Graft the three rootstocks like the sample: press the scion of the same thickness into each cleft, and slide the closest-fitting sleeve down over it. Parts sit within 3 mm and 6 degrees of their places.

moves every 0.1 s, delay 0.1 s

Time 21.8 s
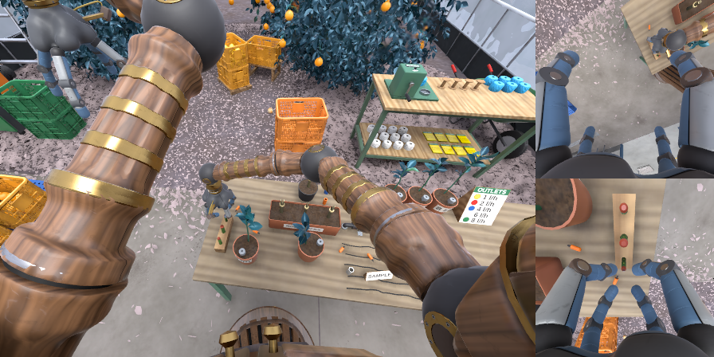C553 R444726377500600500438500578044t500468679i532500679m500532679r468500679e536613350 L382577389500600500599500513195t500610679i610500679m500390679r390500679e470527335

R503527498
R502525499
R501520499e488509491
R501514498
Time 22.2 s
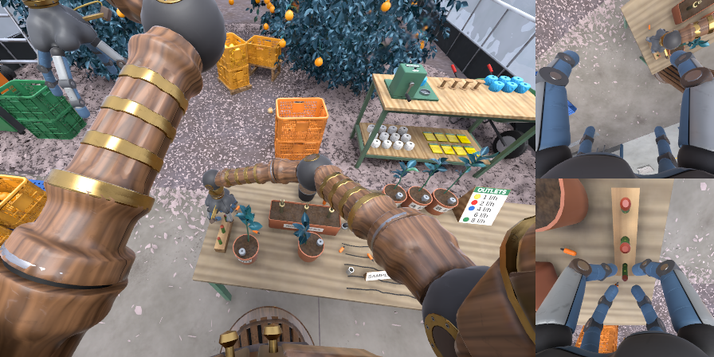C553 R445739377500600499438501579044t500468679i532500679m500532679r468500679e532621345 L382577389500600500599500513195t500610679i610500679m500390679r390500679e470527335

R501507499
hold
hold
Rt500503500i497500500m500497500r503500500
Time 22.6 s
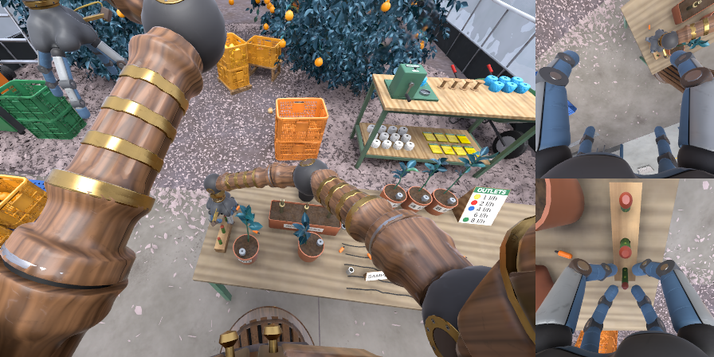C553 R445742377500600500438500578044t500468679i532500679m500532679r468500679e531622345 L382578389500600500599500513195t500610679i610500679m500390679r390500679e470527335

Rt500505500i495500500m500495500r505500500
Rt500505500i495500500m500495500r505500500
Rt500505500i495500500m500495500r505500500
Rt500505500i495500500m500495500r505500500
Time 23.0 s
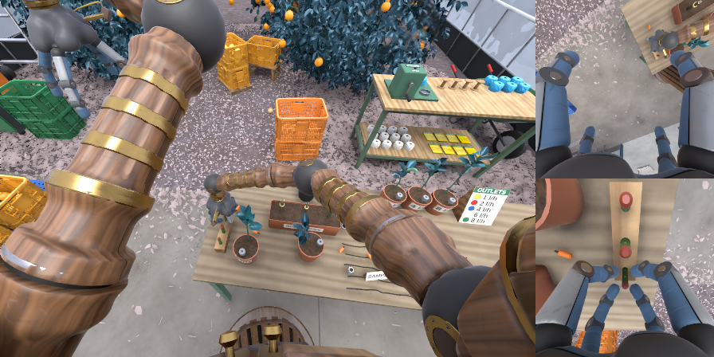C553 R444742377500600500438500578034t500473679i527500679m500527679r473500679e531622345 L382578389500600500599500513195t500610679i610500679m500390679r390500679e470527335

Rt500505500i494500500m500494500r506500500
Rt500505500i494500500m500494500r506500500
Rt500505500i494500500m500494500r506500500
Rt500505500i494500500m500494500r506500500
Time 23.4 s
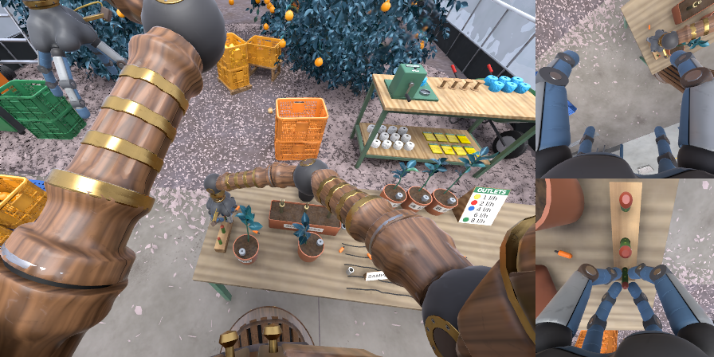C553 R445742377500600500438500578021t500480679i521500679m500521679r479500679e531622345 L382578389500600500599500513195t500610679i610500679m500390679r390500679e470527335

Rt500505500i494500499m500494499r506500499
Rt500505500i494500499m500494499r506500499
Rt500505500i494500500m500494500r506500500
Rt500501500i499500500m500499500r501500500
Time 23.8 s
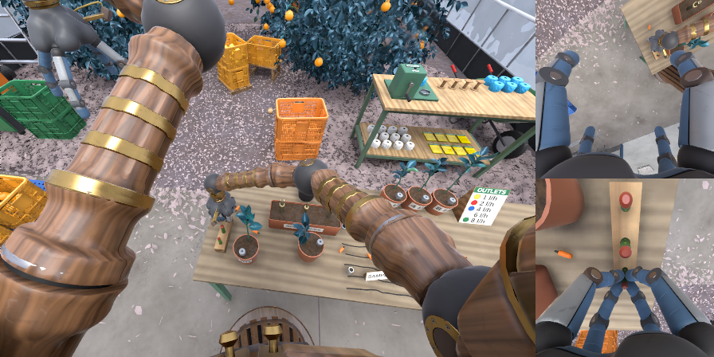C553 R444742377500600500438500578010t500485679i515500679m500515679r485500679e531622345 L382578389500600500599500513195t500610679i610500679m500390679r390500679e470527335

Rt500508495i488500493m500488493r512500493
Rt500515490i477500484m500477484r523500484
Rt500520486i470500478m500470478r530500478
R501497499i471500479m500471479r529500479
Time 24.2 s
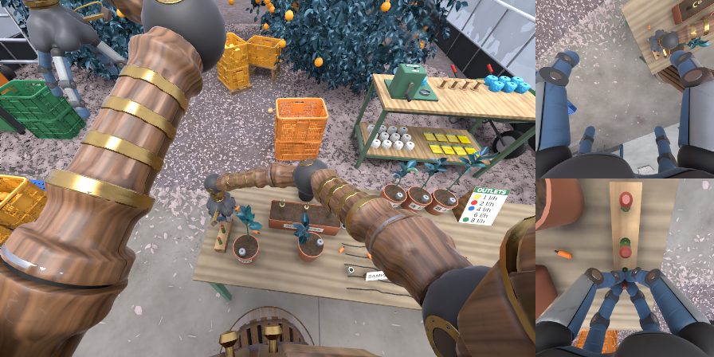C553 R445742377500600500438500578006t500487678i513500678m500513678r487500678e531622345 L382578389500600500599500513195t500610679i610500679m500390679r390500679e470527335

R501491498i472500480m500472480r528500480
R501483499
R501476499
R501471499e505486509
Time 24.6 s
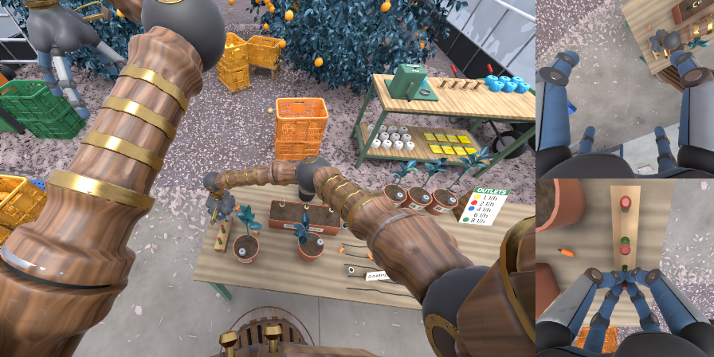C553 R445737377500600500438500579005t500487678i512500678m500512678r488500678e533620346 L382578389500600500599500513195t500610679i610500679m500390679r390500679e470527335

R501473498e504486509
R501478499
R501487499
hold
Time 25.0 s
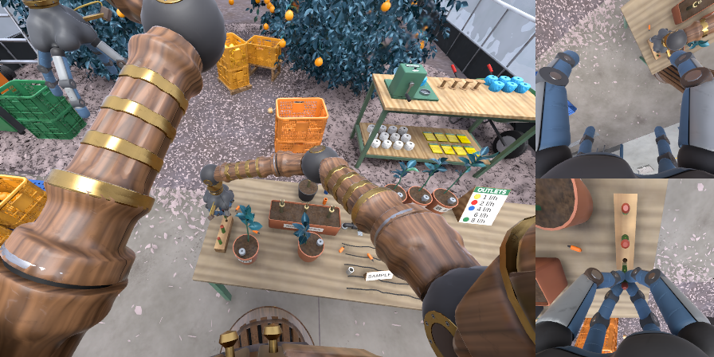C553 R444726377500600500438500579005t500487678i512500678m500512678r488500678e537614350 L382577389500600500599500513195t500610679i610500679m500390679r390500679e470527335

hold
hold
R512492503500506500500
R524484508500512500500
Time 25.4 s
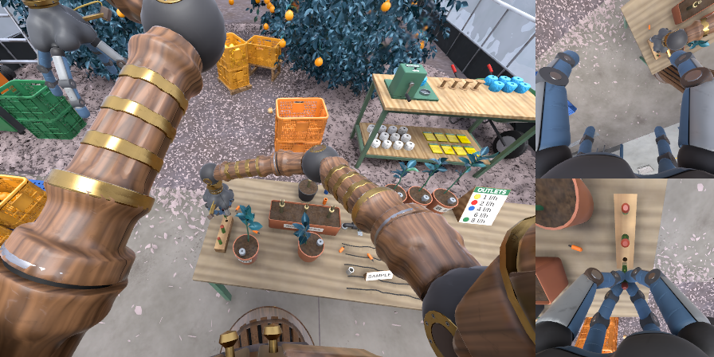C553 R447725377500600500441500581005t500487678i512500678m500512678r488500678e539613351 L382578389500600500599500513195t500610679i610500679m500390679r390500679e471527335

R532479511500515500500e530491508
R536477511500517500500e533489508
R537475511500518500500e535490506
R537475508499518499500e535492504
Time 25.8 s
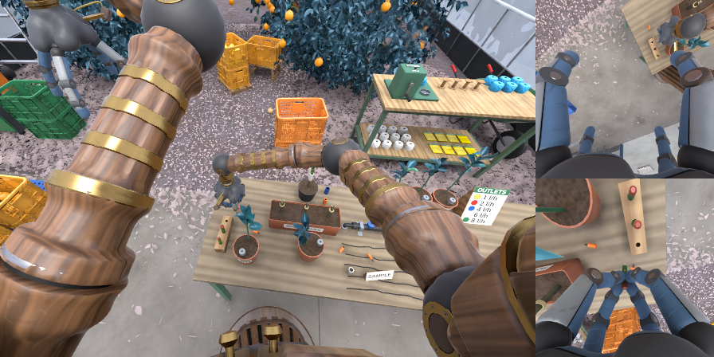C553 R459717382500600501460499592005t500487678i512500678m500512678r488500678e551610354 L382578389500600500599500513195t500610679i610500679m500390679r390500679e470527335

R538476505499517499500e536492502
R538476504500517499500e537492500
R539476502500518499500e536492499
R539477500499518499500e536492497
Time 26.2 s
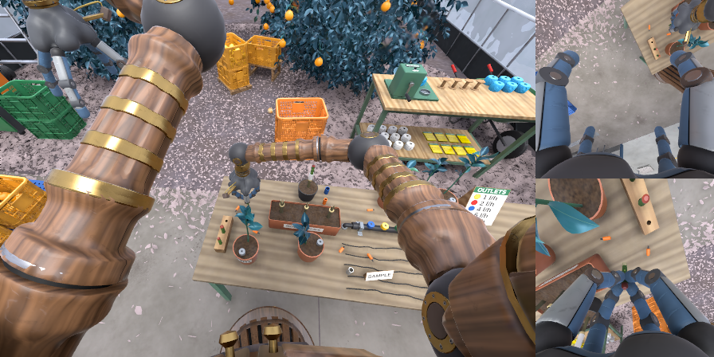C553 R476706385500600501486499599005t500487678i512500678m500512678r488500678e569606355 L382577389500600500599500513195t500610679i610500679m500390679r390500679e470527335

R540477499499518500500t500518489e537492495
R541478497500518499500e537493493
R542479495500517499500e537494491
R542479494500517499500e537494489
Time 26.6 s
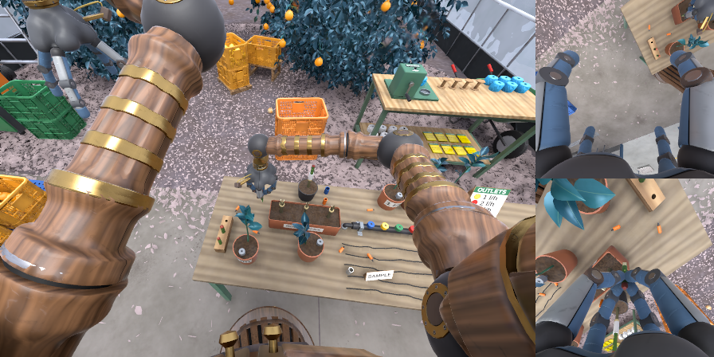C553 R494696384501600501514499599005t500487678i512500678m500512678r488500678e587602352 L382577389500600500599500513195t500610679i610500679m500390679r390500679e470527335

R542481495500518499500e537494487
R542483495499518499500e536494485
R543486495499517500500e535496483
R545489496500517499500e534498481
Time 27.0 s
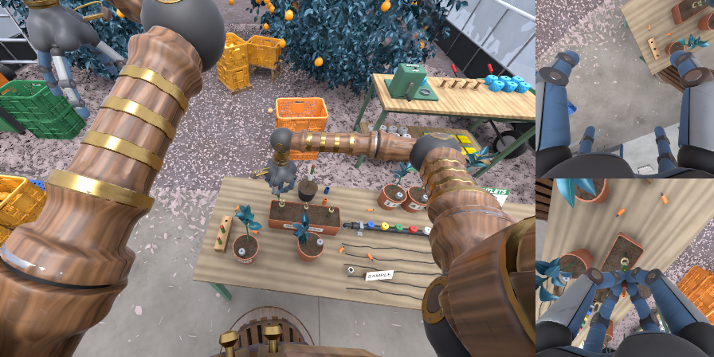C553 R513688383501600501541499591005t500487678i512500678m500512678r488500678e606599346 L382577389500600500599500513195t500610679i610500679m500390679r390500679e470527335

R546493496500518499500e533499479
R544495497500518500500e531499478
R542498497500518499500e528501478
R538501497500517499500e522503480
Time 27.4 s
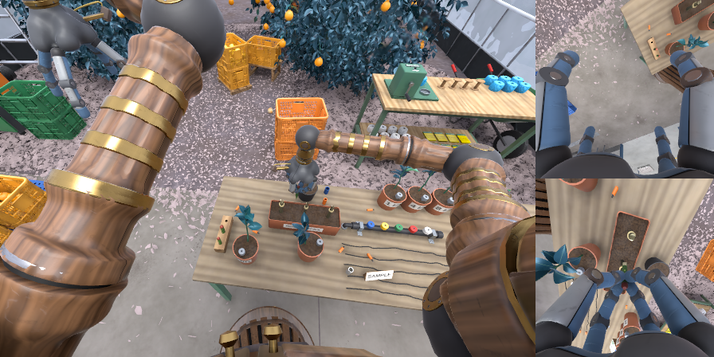C553 R533685382501600501564499577005t500487678i512500678m500512678r488500678e622598335 L382577389500600500599500513195t500610679i610500679m500390679r390500679e469527335

R528508497500514499500e515506484
R518512498500511499500
R508508498500506499500
R502502499500502500500
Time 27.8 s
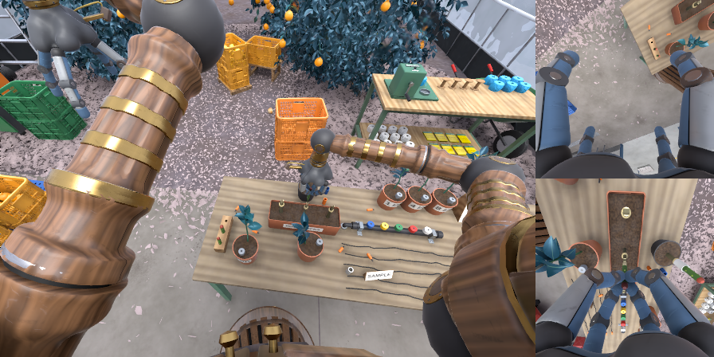C553 R545689381501600500578499562005t500487678i512500678m500512678r488500678e631601327 L382577389500600500599500513195t500610679i610500679m500390679r390500679e469527335

R499499499
hold
hold
hold
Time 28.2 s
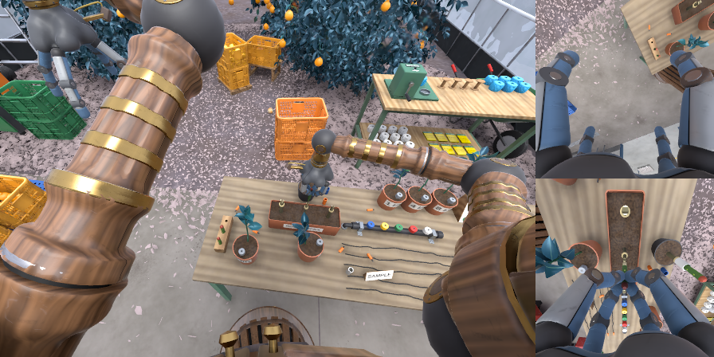C553 R545690381501600500579499562005t500487678i512500678m500512678r488500678e632601326 L382577389500600500599500513195t500610679i610500679m500390679r390500679e469527335

hold
hold
hold
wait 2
R497499498
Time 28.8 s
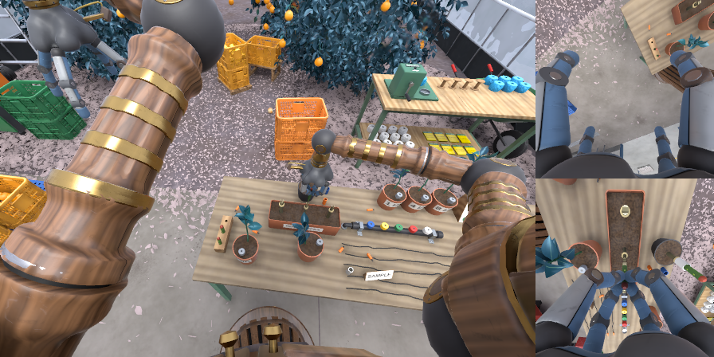C553 R545690381501600500579499562005t500487678i512500678m500512678r488500678e631601326 L382577389500600500599500513195t500610679i610500679m500390679r390500679e469527335

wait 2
R499499499
hold
R499500499500501500500
R500506499500504500500
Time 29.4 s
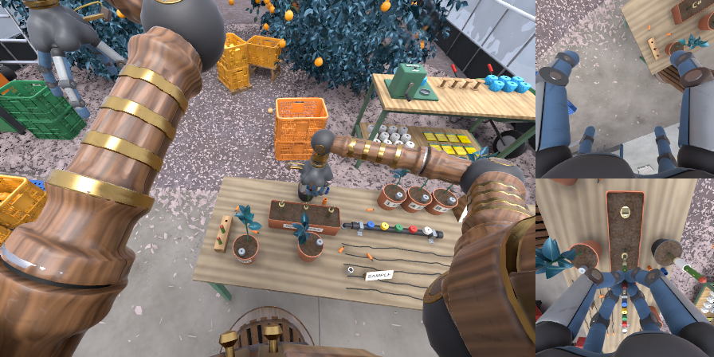C553 R544690381501600500579499562005t500487678i512500678m500512678r488500678e631602326 L382577389500600500599500513195t500610679i610500679m500390679r390500679e469527335

R500511499500506500500
R500514499500504500500
R499514499
R499514499e494506503
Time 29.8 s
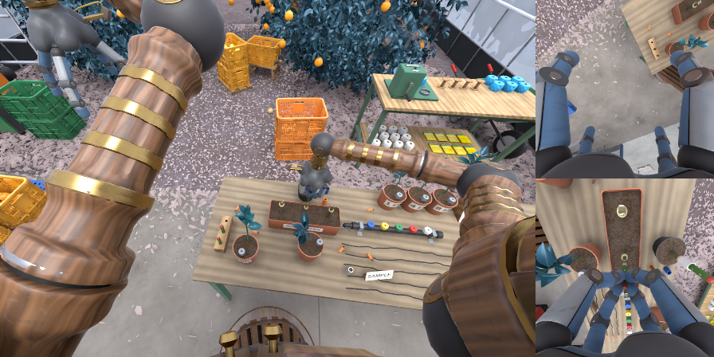C553 R545694381501600500582499557005t500487678i512500678m500512678r488500678e630605325 L382577389500600500599500513195t500610679i610500679m500390679r390500679e469527335

R499514498e494505503
R499512498
R499511498
R499510498
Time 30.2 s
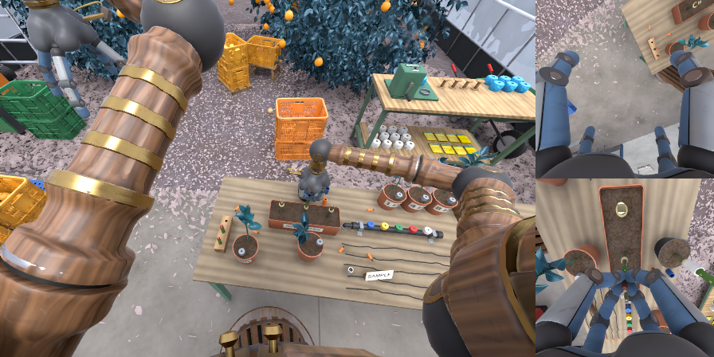C553 R545701381501600500582499557005t500487678i512500678m500512678r488500678e629607325 L382577389500600500599500513195t500610679i610500679m500390679r390500679e469527335

R499513498t500519487
R500514499
hold
hold
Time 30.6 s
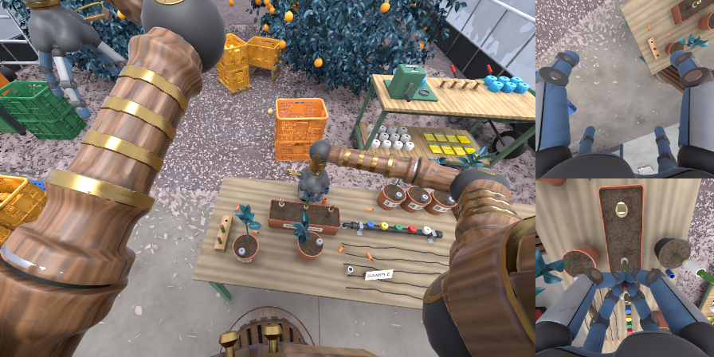C552 R545702383501600501582499557005t500488677i512500678m500512678r488500678e629609326 L382577390500600500599500513195t500610679i610500679m500390679r390500679e469528337

hold
R500507498
R500501498
R499498499
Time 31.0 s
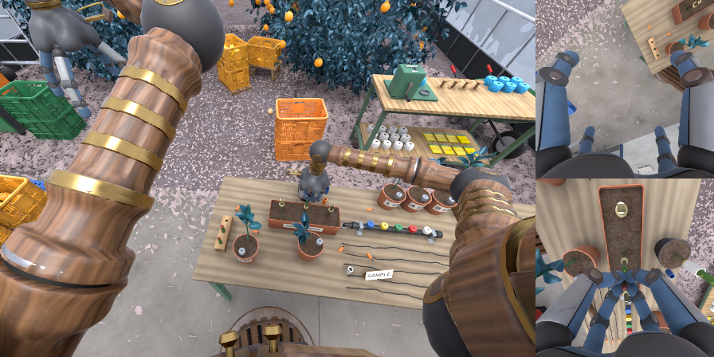C552 R545701382501600500582499557005t500488677i512500678m500512678r488500678e629608326 L382578390500600500599500513195t500610679i610500679m500390679r390500679e469528337

R499496499
hold
hold
hold
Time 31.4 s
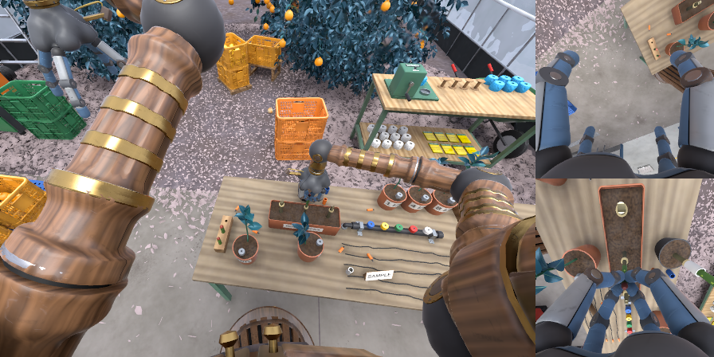C553 R545701381501600500582499557005t500487678i512500678m500512678r487500678e629608324 L382577389500600500599500513195t500610679i610500679m500390679r390500679e469527335

hold
R499498499t500515491i478500486m500479486r522500486e497496505
R499497499t500505497i492500496m500492496r508500496e497496505
R499489499t500499500i501500500m500501500r499500500
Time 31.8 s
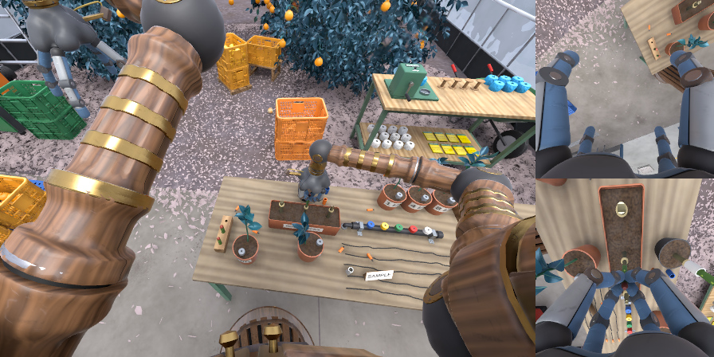C553 R545701381501600500582499557006t500487678i512500678m500512678r487500678e629608325 L382577389500600500599500513195t500610679i610500679m500390679r390500679e469527335

R498479499m500501500
R494471499500497499500t500499499i501500499m500501499r499500499
R488471499500493499500t500498499i502500499m500502499r499500498e493484515
R474481501500489499500t500494500i507500500m500507500r494500500e483487522
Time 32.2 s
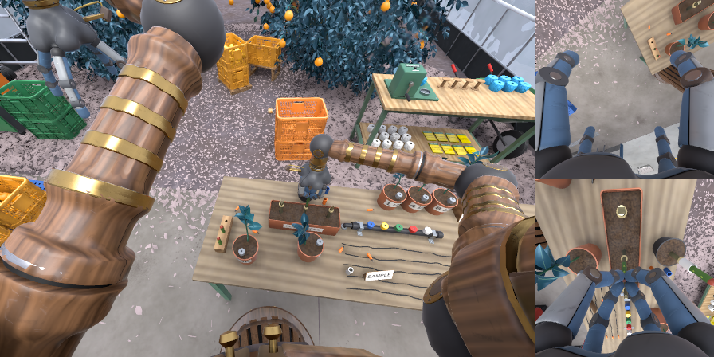C553 R544693381502600500581499558009t500486678i514500678m500514678r485500678e630604326 L382577389500600500599500513195t500610679i610500679m500390679r390500679e469527335

R461493502499484499500t500488501i513500501m500513501r488500501e470495528
R452501503499482499500t500486501i516500501m500515501r485500501e461499531
R449506503500482499500e457501530
R448509503500483499500i507500501e454503528
